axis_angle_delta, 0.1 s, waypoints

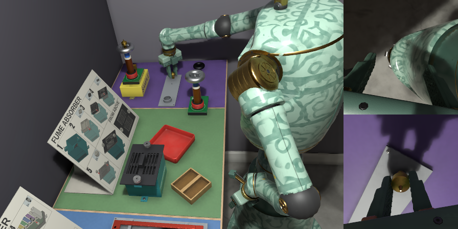R 616 -253 864, 0 0 -100, -47 -88 0, 24. L 95 209 671, 37 -21 -91, -51 -86 -1, 71. Base. Camera -147 921 1750, 44 -64 -64, -87 -47 -13

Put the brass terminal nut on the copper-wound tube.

right position: -0.2 0.1 2.0; rotation: -0.13 -0.21 -0.97 0.7; gripper: 0.0
left position: -0.2 -0.2 2.2; rotation: 0.25 -0.27 0.93 0.2
base: 0.0 0.0 0.0
